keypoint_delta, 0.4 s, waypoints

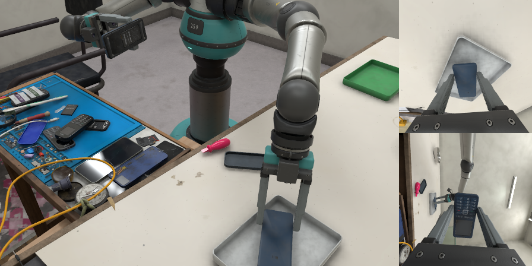R -171 338 833, 80 -16 -58, -14 -99 8, 55. L 144 531 422, -6 95 -30, 97 -1 -23, 55. Camera 606, 0 61 79, 100 0 0

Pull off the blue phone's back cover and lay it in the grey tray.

R500500500499490500502509499 L497506500490499500509499496
